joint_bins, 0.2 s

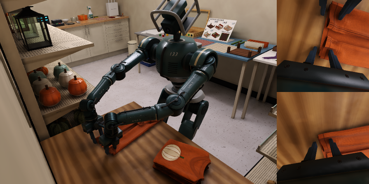R joints 80 -6 -103 18 -69 73 106, 622 -30 822, -2 22 -98, -100 -9 0, 39. L joints 69 9 -67 43 73 -80 -56, 613 82 823, 2 -21 -98, -100 -8 0, 38. Torso joints 376. Base. Camera 935 746 1551, -54 -69 -49, -76 64 -6

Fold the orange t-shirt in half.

127 125 128 122 128 129 125 91 128 127 128 127 128 129 128 89 128 128 128 128
